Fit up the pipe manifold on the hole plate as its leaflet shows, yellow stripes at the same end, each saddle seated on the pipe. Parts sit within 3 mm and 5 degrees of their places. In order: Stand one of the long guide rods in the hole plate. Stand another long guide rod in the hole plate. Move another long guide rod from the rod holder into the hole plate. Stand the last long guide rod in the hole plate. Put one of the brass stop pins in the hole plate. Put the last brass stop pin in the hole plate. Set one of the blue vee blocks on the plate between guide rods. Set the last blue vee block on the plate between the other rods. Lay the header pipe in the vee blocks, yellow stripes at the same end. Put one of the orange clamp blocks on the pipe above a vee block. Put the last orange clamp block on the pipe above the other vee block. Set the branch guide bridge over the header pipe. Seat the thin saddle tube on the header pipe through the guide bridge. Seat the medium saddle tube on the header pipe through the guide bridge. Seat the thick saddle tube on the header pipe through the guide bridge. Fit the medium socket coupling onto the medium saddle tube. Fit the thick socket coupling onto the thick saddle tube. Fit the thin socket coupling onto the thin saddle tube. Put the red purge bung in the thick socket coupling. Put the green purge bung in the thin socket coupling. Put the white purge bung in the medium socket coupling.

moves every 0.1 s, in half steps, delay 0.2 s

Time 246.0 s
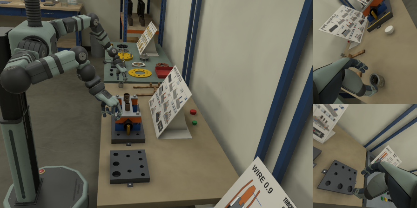C527 R463635485500600500596500472040t513513605i520566606m506565605r491534555e389588453 L451684695500600500419499559048t513491605i520430606m506430605r492466555e403581686

L496536504499500499500
L499534501t500499500i500501500m500502500
L497524500t500495500i500504500m500505500
L497512500i500504500
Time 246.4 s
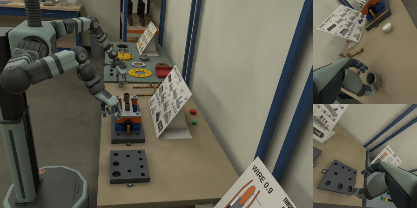C527 R463635485500600500596500472040t513513605i520566606m506565605r491534555e389588453 L451689695500600499420500560048t513491605i520430606m506430605r492466555e402589687

Lt500496500i500505500m500505500
L499500499t500496500i500505500m500505500
Lt500496500i500506500m500505500
Lt500496500i500506500m500505500
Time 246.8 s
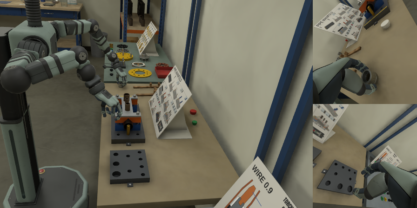C527 R463635484500600500596500472040t513513605i520566606m506565605r491534555e389588453 L450692695500600499420501560036t513485605i520436606m506437605r492466555e402591687

Lt500501500i500504500m499500500
Lt500495499i500502499m500501499
Lt500490498i500503499m500503499r500500498
Lt501486498i499505499m500505499
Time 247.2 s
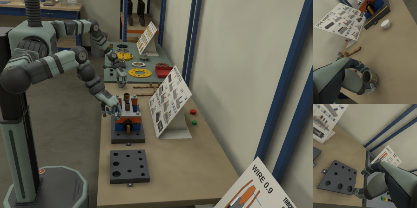C527 R463635485500600500596500472040t513513605i520566606m506565605r491534555e389588453 L451692695500600499420501560033t513485605i520440606m505439605r492466555e402591687

L499496499t501488498i499506499r500500498
L499482499i499507499m500506499r500500498
L497464497i499508498m500506498r500500498
L500438489r500500498
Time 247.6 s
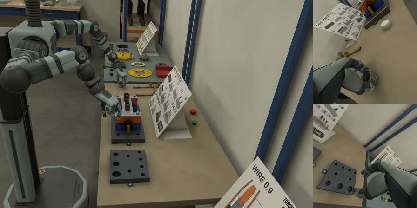C527 R463635485500600500596500472040t513513605i520566606m506565605r491534555e389588453 L451691695500600499420501560031t513482604i520439606m505439605r492466553e402589687

L502416474
L505410450t501488498r500500498
R497500497 L508420429
L512438410
